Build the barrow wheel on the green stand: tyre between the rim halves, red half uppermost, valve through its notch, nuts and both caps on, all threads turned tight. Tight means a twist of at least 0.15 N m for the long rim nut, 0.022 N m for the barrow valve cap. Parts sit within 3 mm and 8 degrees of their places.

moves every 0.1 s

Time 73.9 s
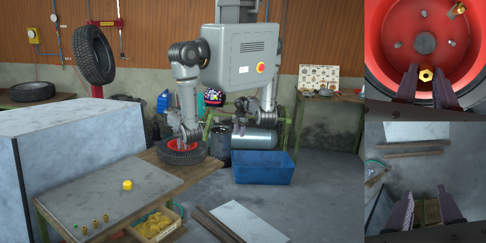C521 R590687672500600501567501426040e604624588 L498684620500600500598500483026e508625541

L500490500500487500500e509499492
L500495499500465500500
L500499500500450500500
L500500500500446501500
L500500500500446500500
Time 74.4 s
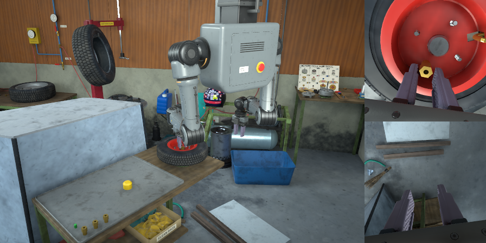C521 R590687672500600501567501426040e604624588 L498681620500600500588500548027e508625536

L500500500500446500500
L500500500500446500500
L500500500500446500500
L500500500500446500500
L500500500500446501500
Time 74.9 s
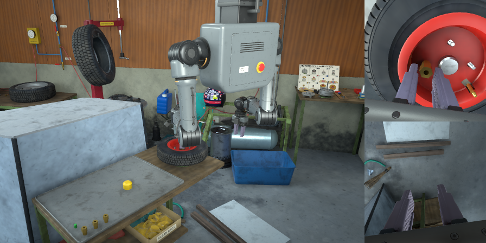C521 R590687672500600501567501426040e604624588 L498681620500600500503500600027e504625531

L500500500500446500500
L499500500500445500500
L500500500500446500500
L500499500500446500500
L500499500500445500500
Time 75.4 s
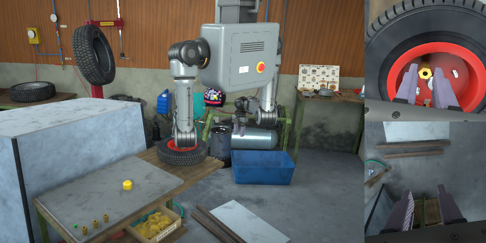C521 R590687672500600501567501426040e604624588 L498681620500600500415500553027e500625529

L500500501500446500500
L500501500500446500500
L500500500500446500500
L500500500500446500500
L500500500500446500500
